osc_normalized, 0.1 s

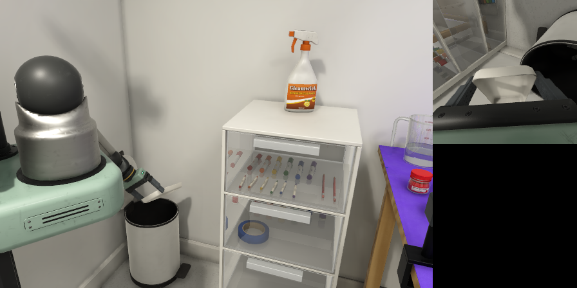R 418 443 501, 60 -26 -76, -47 65 -60, 99. Base. Camera -61 -666 1172, 55 76 -35, 81 -58 1

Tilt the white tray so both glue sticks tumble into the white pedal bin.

[-0.003, 0.012, 0.011, -0.045, -0.009, 0.000, -0.60, 0.000, 0.000, 0.000]
